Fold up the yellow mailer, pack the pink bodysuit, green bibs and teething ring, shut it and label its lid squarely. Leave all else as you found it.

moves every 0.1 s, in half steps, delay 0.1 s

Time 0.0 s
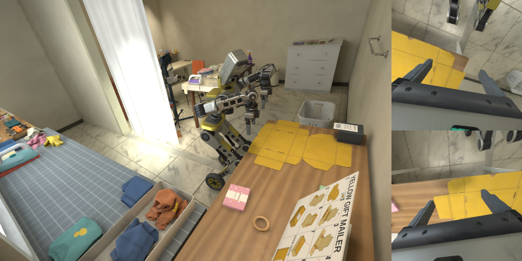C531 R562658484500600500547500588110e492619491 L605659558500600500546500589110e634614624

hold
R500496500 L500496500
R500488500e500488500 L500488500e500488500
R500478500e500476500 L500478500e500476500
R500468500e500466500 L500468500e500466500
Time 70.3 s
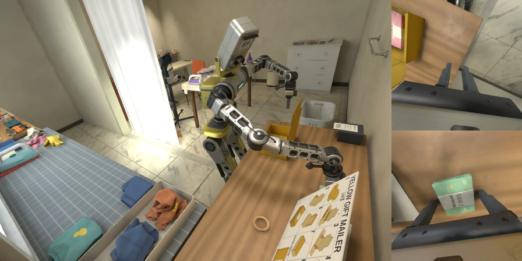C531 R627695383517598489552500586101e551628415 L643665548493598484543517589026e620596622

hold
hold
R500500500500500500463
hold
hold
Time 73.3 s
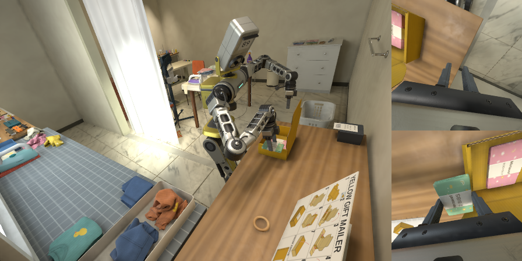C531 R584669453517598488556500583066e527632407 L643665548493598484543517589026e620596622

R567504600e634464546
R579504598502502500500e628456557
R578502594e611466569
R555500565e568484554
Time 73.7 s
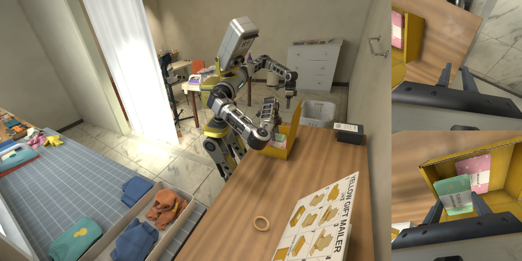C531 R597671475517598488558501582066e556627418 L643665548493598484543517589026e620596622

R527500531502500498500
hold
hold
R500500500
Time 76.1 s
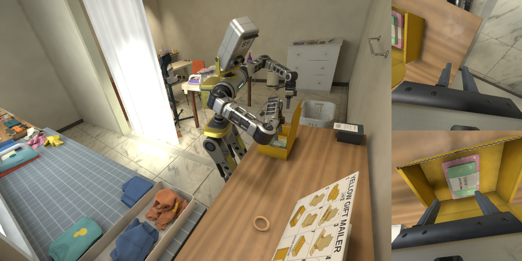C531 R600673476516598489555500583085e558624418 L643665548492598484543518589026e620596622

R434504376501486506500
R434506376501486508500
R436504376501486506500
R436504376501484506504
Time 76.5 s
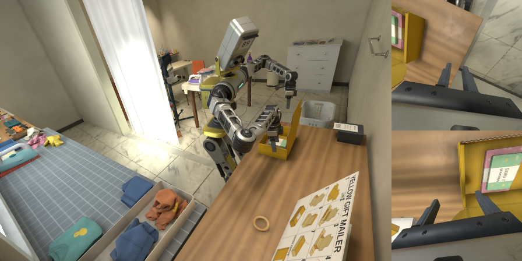C531 R586672450513599492546501589086e529617402 L643665548492598484543518589026e620596622

R434504374501484506500
R436504374501486506500
R436504374501486506500
R436504374501486506503
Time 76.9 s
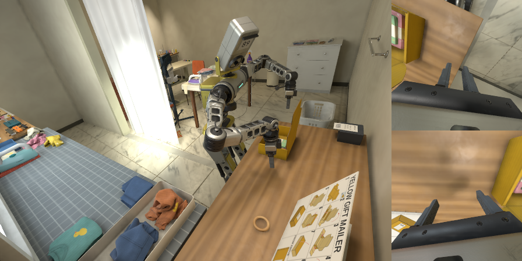C531 R573673423510599495536501593090e501608399 L643665548492598484543518589026e620596622

R434506374501484506500
R434506376501484506500
R436504376501484506500
R436504376501484506500
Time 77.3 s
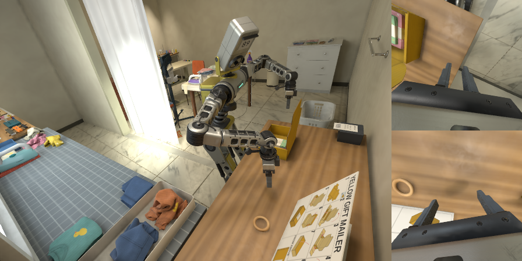C531 R559674396506600498526501597093e486601403 L643665548493598484543518589026e620596622

R436504376501484506500
R438508378501486506503
R444522391499486506500
R454534412500488504500
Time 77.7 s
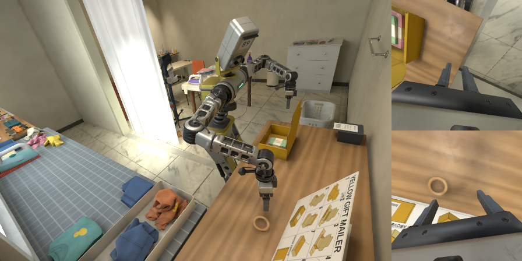C531 R545675369502600500515500599094e484601404 L643665548493598484543518589026e620596622

R474530449
R492518483
hold
hold
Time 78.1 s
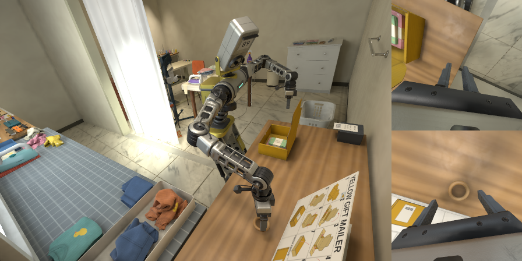C531 R538681357501600500510499599096e487603403 L643665548493598484543517589026e620596622

hold
hold
R504526502
R507554505
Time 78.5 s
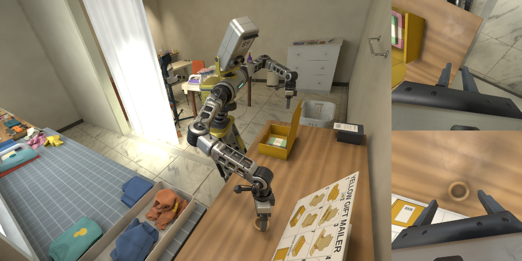C531 R538681357500600500510500600096e487603403 L643665548493598484543517589026e620596622

R507568507
R504562502
R502540502
R500516500
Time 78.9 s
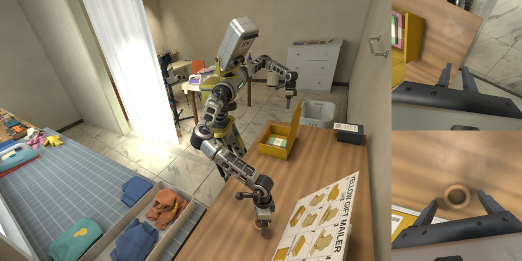C531 R540694358500600500510500599096e491607402 L643665548493598484543517589026e620596622

R500502500
hold
R500500500500500500464
hold
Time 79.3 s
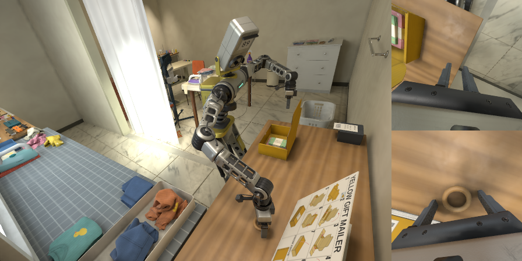C531 R540696358500600500510500600096e492608401 L643665548493598484543517589026e620596622

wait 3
R500500500500500500494
hold
hold
R504460519
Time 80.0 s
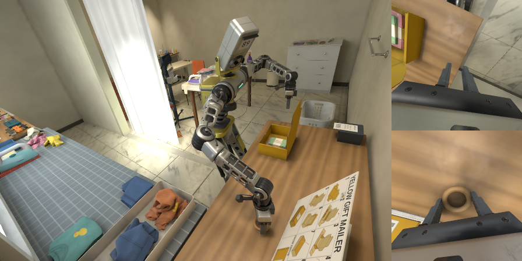C531 R540696358500600500510500600065e492608401 L643665548493598484543517589026e620596622

R507426541
R513432576
R520460607
R522474621
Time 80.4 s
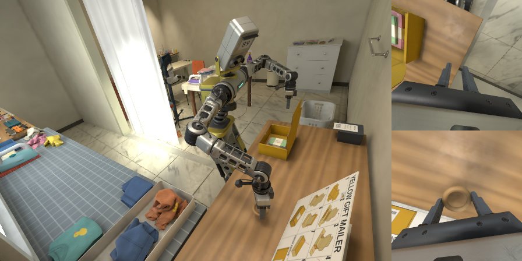C531 R542684370500600499510501600065e485602403 L643665548493598484543517589026e620596622

R524476626
R532478625
R544482620
R557488615
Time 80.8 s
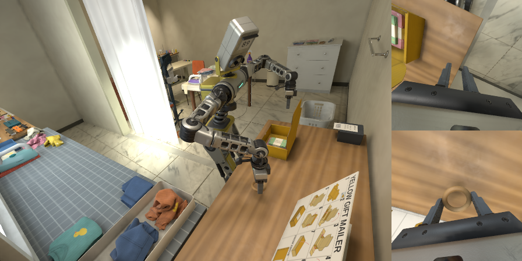C531 R548679396500600499510501599065e480599405 L643665548493598484543517589026e620596622

R566492610
R570492609e577544477
R572490609e591544478
R572490607
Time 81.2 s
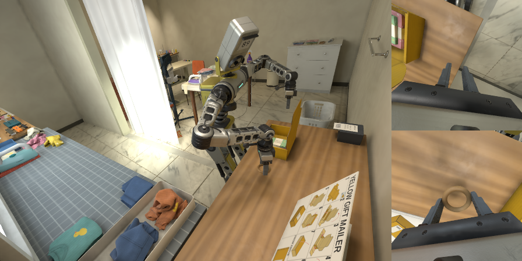C531 R562676420500600500510500600065e491606401 L643665548493598484543517589026e620596622

R570492607
R570490609
R570490609
R570490607
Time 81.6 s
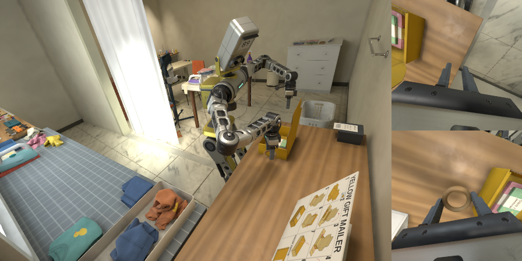C531 R577674443500600500510500600065e516617400 L643665548493598484543517589026e620596622

R570490607
R570490609e628520555
R570490609
R572490609502498500500
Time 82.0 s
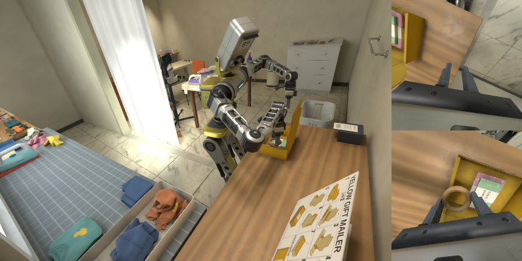C531 R592672466500600500510500599065e544624409 L643665548493598484543517589026e620596622

R567492602
R542494567
R517496528500500498500
R503498506
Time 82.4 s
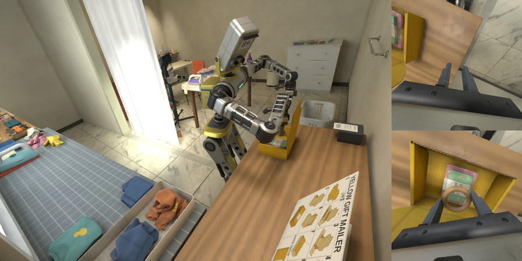C531 R604671484500600500510500600065e564626424 L643665548493598484543517589026e620596622

hold
hold
hold
R498532498
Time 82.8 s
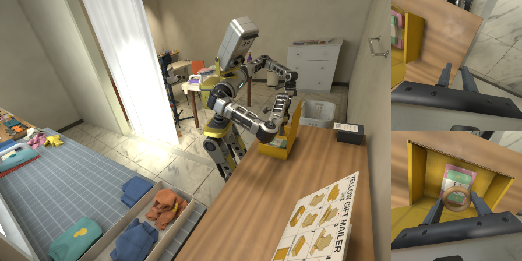C531 R604670484500600500510500600065e564626425 L643665548493598484543517589026e620596622

R500564500
R500578500
R500572500
R500546500
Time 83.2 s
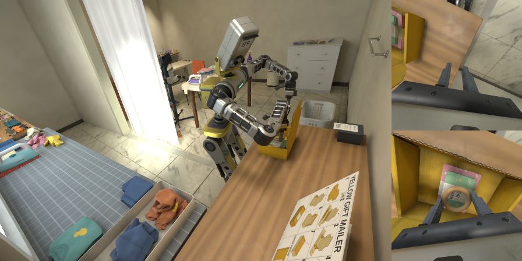C531 R604683484500600500510500600065e562631426 L643665548493598484543517589026e620596622

R500518500500500500512
hold
R500500500
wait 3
R496448498e507474489
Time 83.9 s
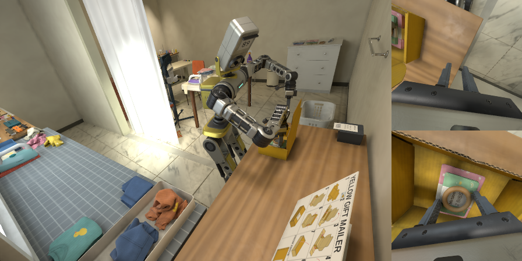C531 R604688484500600500509500600077e561633426 L643665548493598484543517589026e620596622

R489402489500502500500e509454479
R464408466502508498500
R434444442504514498500
R414470424506520499500
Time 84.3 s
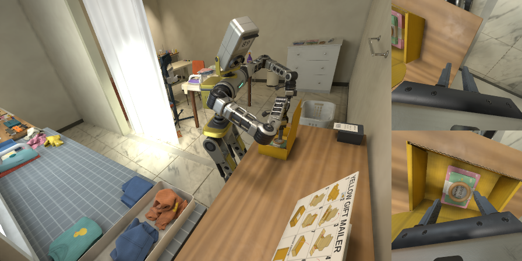C531 R601673481501600501512499599077e560627421 L643665548492598484543518589026e620595622

R407480413508522499500
R417486402508522499500
R432486391508522499500
R451488382506522501500
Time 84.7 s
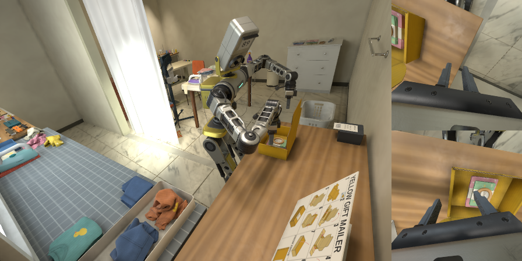C531 R583668463503600506527493596077e534623405 L643665548492598484543518589026e620595622

R466488373506522501500
R475486370506522499500
R478486379506520497500
R487492424504514498500
